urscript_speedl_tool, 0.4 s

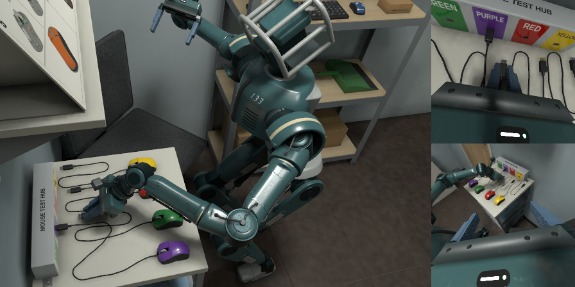R -65 712 1149, -32 57 -76, -93 -6 35, 110. L -258 1027 682, -70 69 -15, -22 -1 98, 15. Base. Camera 1051, 8 72 69, 99 -10 0

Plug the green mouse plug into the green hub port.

speedl(in_tool([0.000, 0.000, 0.000, 0.00, 0.00, 0.00]), a=5) # right
rq_move(0) # right
speedl(in_tool([0.083, -0.082, -0.052, 0.02, 0.00, -0.02]), a=5) # left
rq_move(255) # left
set_base([0.000, 0.000, 0.000])
